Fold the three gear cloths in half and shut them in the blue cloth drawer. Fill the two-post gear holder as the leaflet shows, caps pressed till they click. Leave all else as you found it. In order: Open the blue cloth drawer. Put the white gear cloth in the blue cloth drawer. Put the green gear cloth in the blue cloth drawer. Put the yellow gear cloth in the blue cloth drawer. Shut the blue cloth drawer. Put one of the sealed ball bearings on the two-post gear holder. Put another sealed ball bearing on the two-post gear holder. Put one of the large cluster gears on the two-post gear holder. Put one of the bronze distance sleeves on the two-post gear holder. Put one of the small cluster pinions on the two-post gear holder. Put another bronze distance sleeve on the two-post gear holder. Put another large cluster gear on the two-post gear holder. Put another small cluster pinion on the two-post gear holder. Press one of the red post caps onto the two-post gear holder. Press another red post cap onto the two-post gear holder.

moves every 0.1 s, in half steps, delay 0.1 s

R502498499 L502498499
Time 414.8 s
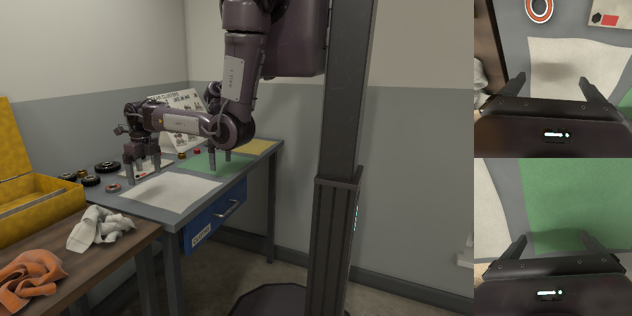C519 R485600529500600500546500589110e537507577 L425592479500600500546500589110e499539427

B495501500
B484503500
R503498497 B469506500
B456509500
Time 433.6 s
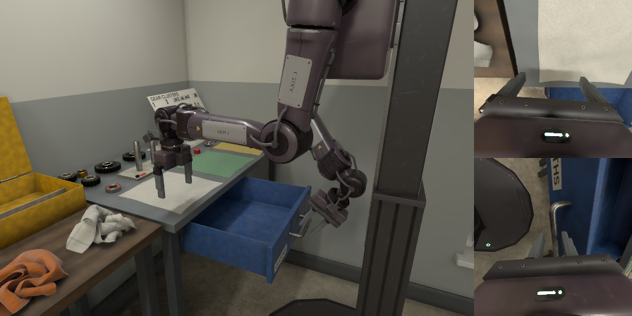C519 R556627456450583525426444537034e553529505 L455593456500600500553500585110e529539404

R503462501497500499503 L504500505500534500490
R498464505497500493500 L502500505500534500500
R492466508495500489506 L502500505501534502495
R487468510493500488500 L504500505501532502500
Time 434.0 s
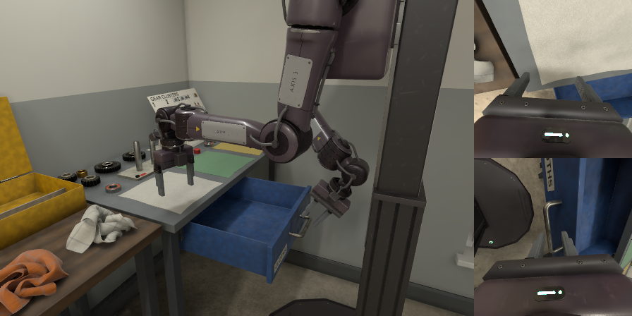C519 R557619456452585524424447538034e554528512 L455593457501600500572500569095e528539404

R483468512492500486509 L503500503500532500495
R483468512492500486500 L503500503500534500500
R482468514493502488503 L504500505500534500495
R482468514494502487500 L504500505500532500500
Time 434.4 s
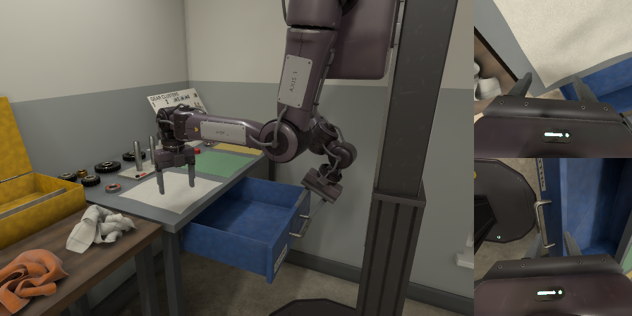C519 R553612459462590518419457541043e555525523 L455593458500600500588500548085e528539404

R483470512494500487503 L502500504500532500495
R483470512493500488500 L503500503500534500500
R483468512492500486500e544502531 L504500505500534500495
R480470515492500486500 L504500505500532500500
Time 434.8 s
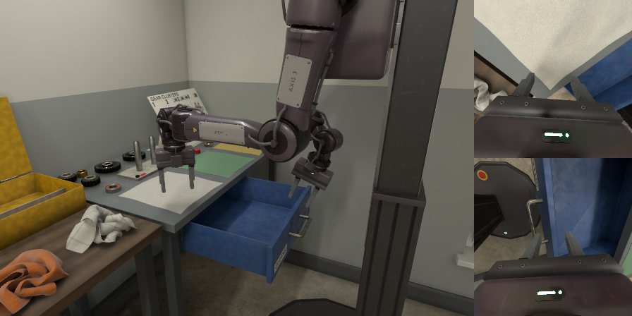C519 R549605462471595514416468544049e563524533 L456594459500600500597500524075e528538405

R481476517494500487500 L503500503500532500495
R480480520494500487500 L503500503500534500500
R478482520494500485500 L503500503500534500495
R477484523494500487500 L503502503500532500500
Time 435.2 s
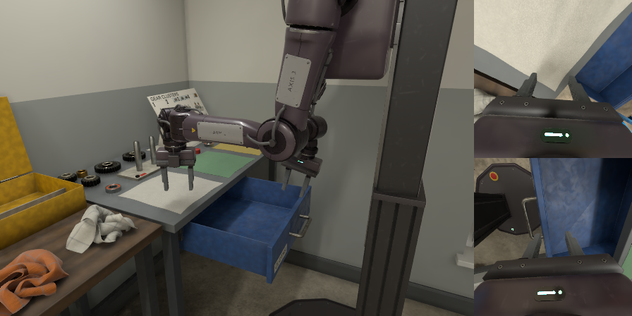C519 R545600466481598508413480545049e574526536 L456594460500600500600500499065e527538406

R478486525494500487500e485488511 L502502504500532500495
R475486524492500486500e461474521 L501500502500534500500
R475486524492500486500e458470523 L501500502502534499497
R480488520495500489500e465474520 L503500503502528499500
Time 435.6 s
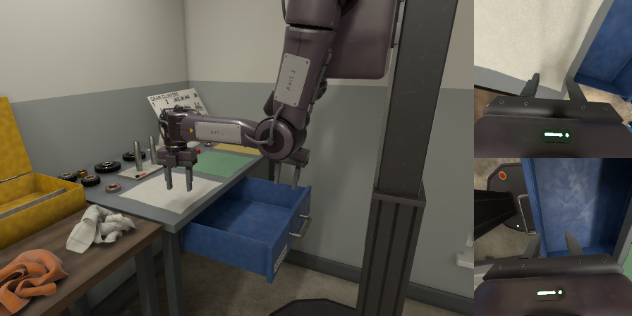C519 R539596471492600502411492545049e573524538 L456594461500600499596500473055e526538406

R487488515496500491500e471476515 L505498502501522502500
R491490510497500493500e477480512 L504498500501516502500
R494494507498500495500e482484510 L502500499500512500500
R497496503e490490507
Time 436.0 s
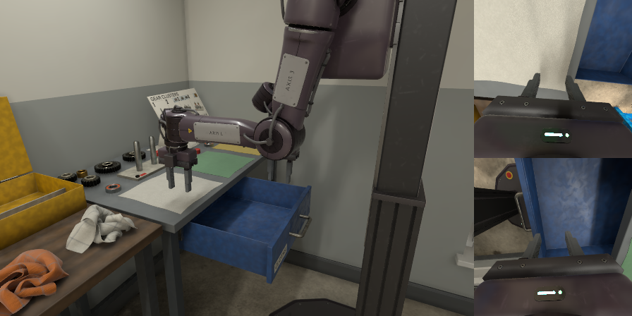C519 R535594475499600499411500546049e566519542 L457595461500600500590500456052e525538406

hold
hold
L504498498
R501500497
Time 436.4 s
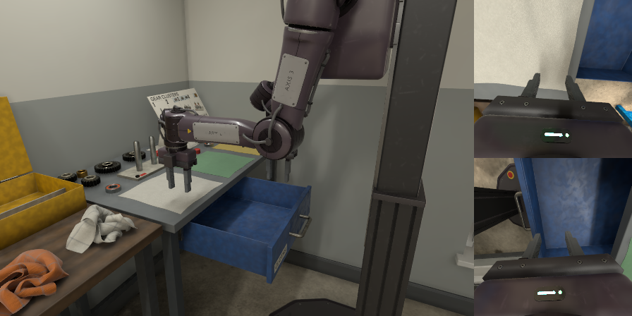C519 R535594476501600498411502546049e565518543 L456595462500600500589500454052e525538407

R492500497501500502500
R472496497501500506500e498504495
R445492494499498512500e495508489
R418488492499498518500e492510482
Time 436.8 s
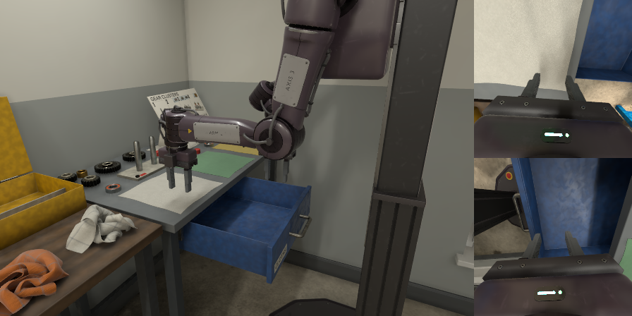C519 R532593475499600498411500545049e565518542 L457595461500600500589500454052e525538407

R391482495501498522500e487514475
R376476500503498523500e484516468
R366472508503500523500e483518462
R362466519505500522500e485518456
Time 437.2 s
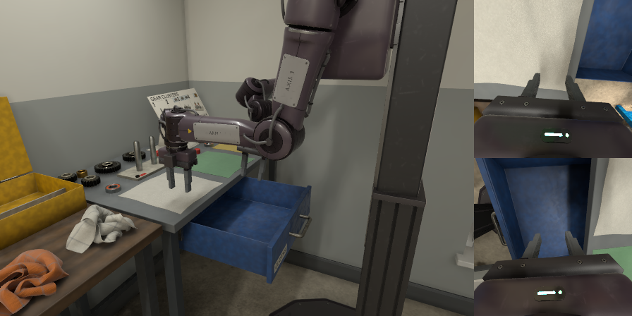C519 R509590474484599499411487544049e562521536 L457595462500600500589500454052e525538407

R368466534508502518500e485520452
R385470546509506511500e485518452
R406480554509506505500e487518451
R429492557505506498500e489516450
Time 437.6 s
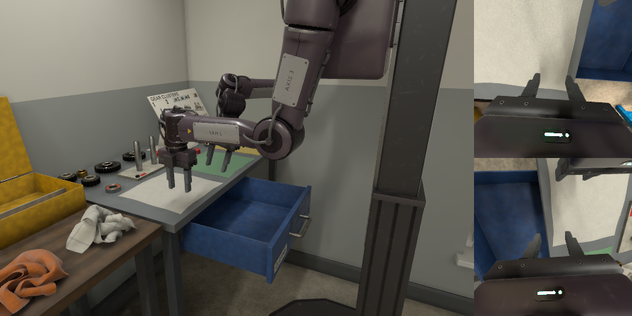C519 R481584481473596504414474545049e558525526 L457595461500600500589500454052e525538407

R455508557504506489500e492516451
R480520550502504484500e493512453 L503498501
R500528539498502481500e495510459
R514534527496500480500e495508463
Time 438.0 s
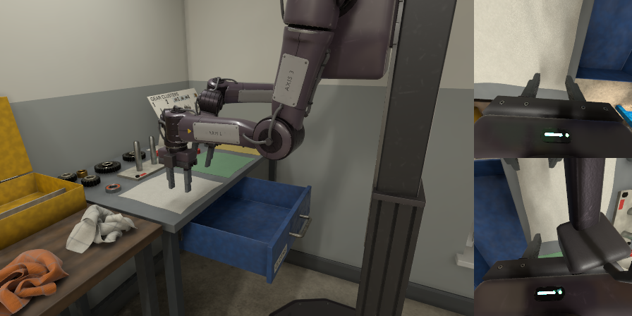C519 R469585493481598507414479547049e556529514 L457595461500600500589500454052e525538407

R522534516494498481500e495504469
R525530507493498484500e495502474
R524524500494498485500e496500480
R519516498496498491500e496500486
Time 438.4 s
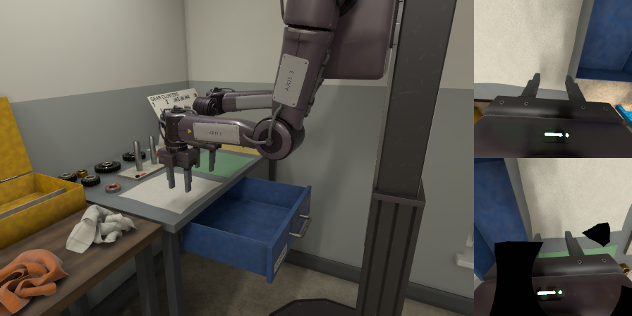C519 R473592497495600502412495547049e556530507 L457595462500600500589500454052e525538407

R508506499498498496500
R504500500
hold
hold
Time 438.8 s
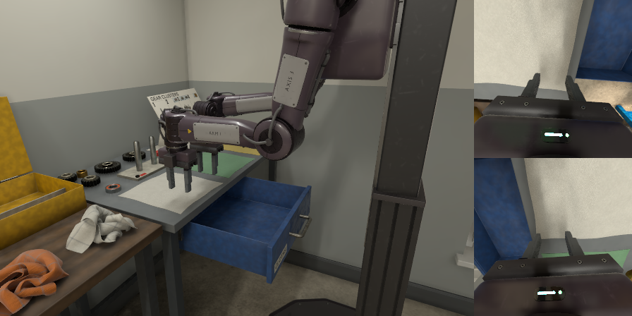C519 R475595497500600500411500546049e556531505 L457595461500600500589500454052e525538407

hold
B503501500
B512502500
B523503500
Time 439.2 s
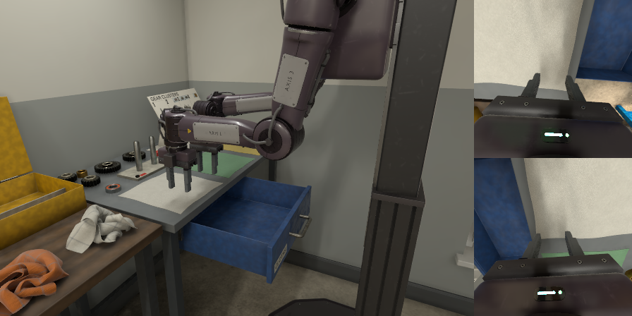C519 R474595497500600500411500546049e556531505 L456595462500600500589500454052e525538407

B533505500
B538506500
B537506501
B531505501
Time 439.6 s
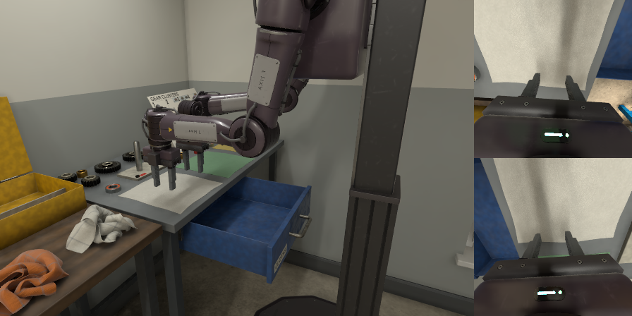C519 R459595502500600500411500546049e543530509 L441595467500600500589500454052e512538411

B521503500
B509501500
hold
hold
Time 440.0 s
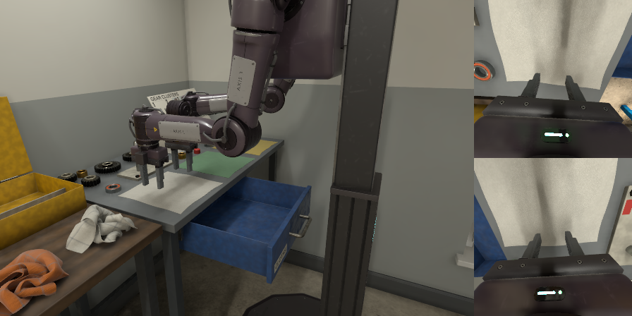C519 R452595504500600500411500546049e534531512 L434595469500600500589500454052e504538414

hold
hold
hold
hold
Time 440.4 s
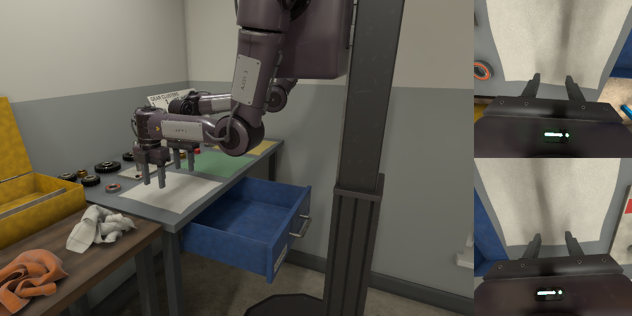C519 R453595504500600500411500546049e534531512 L435595469500600500589500454052e503538414

hold
hold
R504498498
L502500499
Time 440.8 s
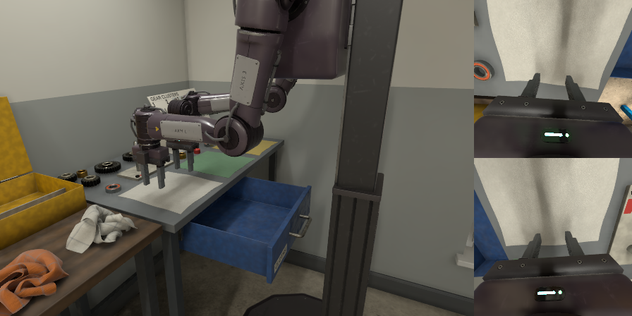C519 R453595504500600500411500546049e534531512 L435595469500600500589500454052e503538414

R503508501 L502510499
R504520500 L502520499
R506530499 L504530500
R506536499 L506536499
